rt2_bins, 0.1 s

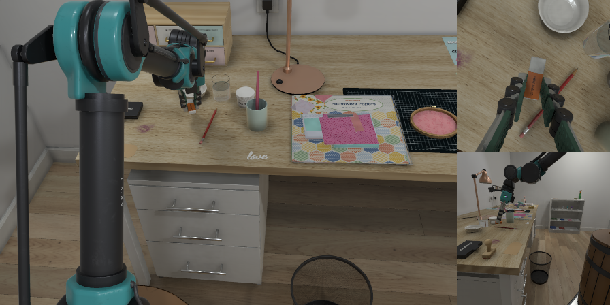R 739 508 821, 15 32 -94, 91 -42 0, 21. Camera 200 -436 1603, 42 60 -67, 78 -62 -6

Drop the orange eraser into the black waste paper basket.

0 127 123 128 128 128 127 255
